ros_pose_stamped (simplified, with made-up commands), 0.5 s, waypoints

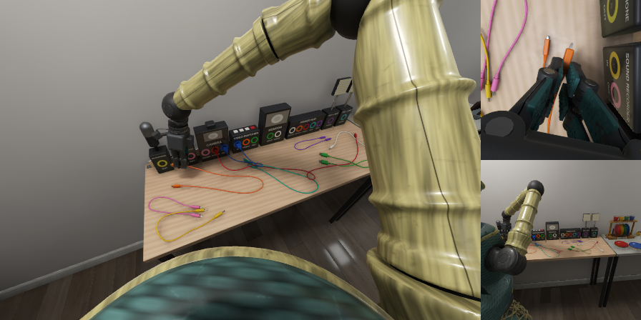R 551 279 948, -13 17 -98, 99 1 -13, 8. Base. Head 5 46. Camera 130 6 1415, 70 6 -72, 8 -100 0
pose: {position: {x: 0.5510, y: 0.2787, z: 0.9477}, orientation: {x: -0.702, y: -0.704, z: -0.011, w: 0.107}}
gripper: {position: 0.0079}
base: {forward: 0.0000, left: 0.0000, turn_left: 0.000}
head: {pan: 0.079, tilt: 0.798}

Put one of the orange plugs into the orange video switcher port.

pose: {position: {x: 0.5932, y: 0.1927, z: 1.0089}, orientation: {x: -0.806, y: -0.504, z: 0.106, w: 0.290}}
gripper: {position: 0.0000}
